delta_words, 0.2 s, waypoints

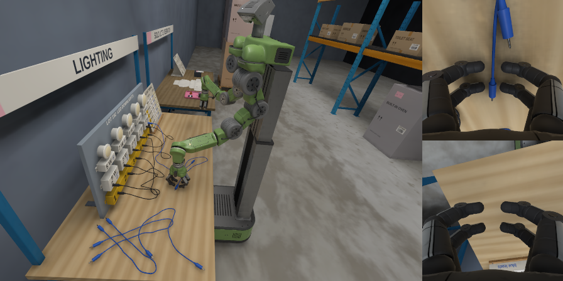R 3 717 1636, 0 100 0, -17 0 -99, 22, tips 18 -19 131, 18 19 131, -18 19 131, -18 -20 131. L -108 856 834, 1 100 0, 97 0 -23, 22, tips 19 19 130, 18 -19 131, -18 -19 130, -18 19 130. Base. Camera 1636, 5 54 84, 100 -10 0

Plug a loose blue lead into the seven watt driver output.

R right 0 close 1t500500500i500500500m500501500r500500500 L down 5 tipaway 0t500500501i500500500m500500500r500500500 B500500500
